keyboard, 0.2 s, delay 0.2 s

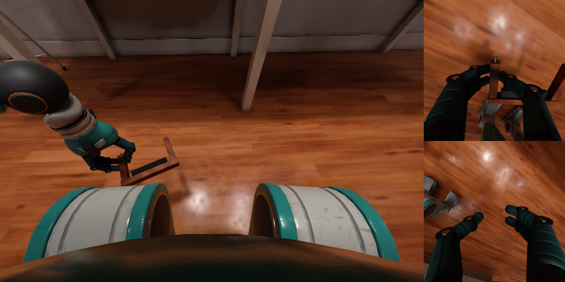R 330 49 212, 0 100 -1, 76 0 65, 38, tips 0 -28 145, 12 27 147, -12 27 147. L -246 376 174, 2 100 -2, 90 -1 44, 9, tips 0 13 145, 12 -13 146, -12 -13 146. Base. Head 0 57. Camera 583, 0 84 54, 100 0 0

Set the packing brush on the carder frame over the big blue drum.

L> a2 r12 w4 k1 q8 l1 x9 thumb 0 1 1 middle 0 0 -1
